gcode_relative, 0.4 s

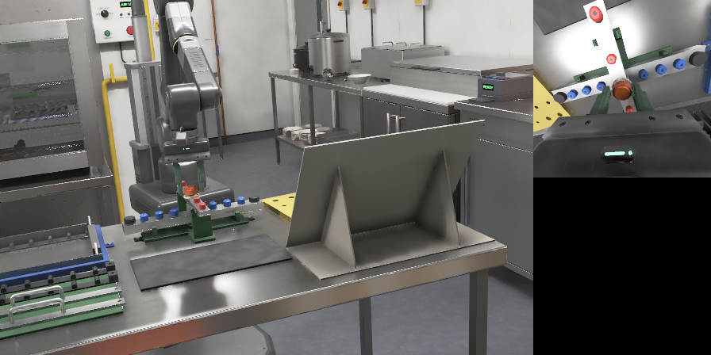R 456 -133 111, 0 0 -100, -38 -92 0, 42. Base. Camera 1858 -686 524, -85 47 -26, 50 86 -8

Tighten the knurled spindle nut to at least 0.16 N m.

G91 G1 X0.0 Y-0.4 Z-0.1 A0.0 B0.1 C0.2 S0.0
